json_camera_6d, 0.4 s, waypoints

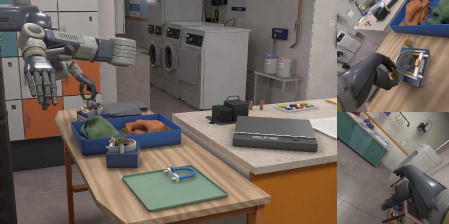R -318 -23 1143, 10 99 -7, 42 -11 -90, 96, tips 15 -12 123, 21 106 124, 4 106 125, -13 107 122, -28 104 102. L -462 -82 2479, -1 97 26, -99 -3 10, 26, tips 15 -25 125, 24 -66 125, 6 -66 124, -10 -42 56, -22 -42 51. Base. Camera 699, 1 -97 -26
{"right": {"position": [-0.318, -0.023, 1.143], "rotation": [0.904, -0.060, 0.424, 0.416, -0.108, -0.903], "gripper": 0.096, "thumb": [0.015, -0.012, 0.123], "index": [0.021, 0.106, 0.124], "middle": [0.004, 0.106, 0.125], "ring": [-0.013, 0.107, 0.122], "little": [-0.028, 0.104, 0.102]}, "left": {"position": [-0.462, -0.082, 2.479], "rotation": [-0.105, 0.253, -0.962, -0.994, -0.034, 0.100], "gripper": 0.026, "thumb": [0.015, -0.025, 0.125], "index": [0.024, -0.066, 0.125], "middle": [0.006, -0.066, 0.124], "ring": [-0.010, -0.042, 0.056], "little": [-0.022, -0.042, 0.051]}, "base": [0.000, 0.000, 0.000]}

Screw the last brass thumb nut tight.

{"right": {"position": [-0.318, -0.022, 1.142], "rotation": [0.904, -0.059, 0.424, 0.417, -0.107, -0.903], "gripper": 0.096, "thumb": [0.015, -0.012, 0.123], "index": [0.021, 0.106, 0.124], "middle": [0.004, 0.106, 0.125], "ring": [-0.013, 0.107, 0.122], "little": [-0.028, 0.104, 0.102]}, "left": {"position": [-0.462, -0.081, 2.478], "rotation": [0.636, 0.199, -0.746, -0.772, 0.156, -0.617], "gripper": 0.030, "thumb": [0.016, -0.023, 0.125], "index": [0.024, -0.070, 0.125], "middle": [0.006, -0.069, 0.124], "ring": [-0.010, -0.040, 0.059], "little": [-0.022, -0.041, 0.054]}, "base": [0.000, 0.000, 0.000]}
